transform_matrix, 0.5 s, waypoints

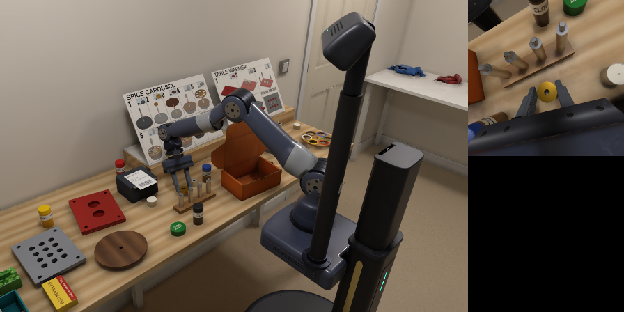R 520 214 35, -49 10 -87, 20 98 0, 39. Base. Camera -453 969 902, 59 -63 -50, -71 -70 5
matrix: -0.850 0.203 -0.486 0.520 0.178 0.979 0.097 0.214 0.495 -0.004 -0.869 0.035; gripper: 0.039
base: 0.000 0.000 0.000

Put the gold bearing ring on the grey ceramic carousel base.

matrix: -0.864 0.008 -0.504 0.523 0.009 1.000 0.000 0.142 0.504 -0.004 -0.864 0.120; gripper: 0.027
